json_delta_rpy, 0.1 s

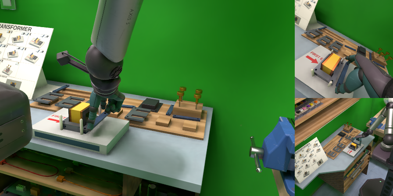R 440 -22 65, -1 26 -97, 99 13 3, 96, tips 13 2 126, 22 118 119, 3 108 125, -10 40 66, -21 39 59. Base. Camera -103 -341 361, 89 29 -34, 33 -94 6

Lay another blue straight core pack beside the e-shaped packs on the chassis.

{"arm": {"grip": 0.84}}
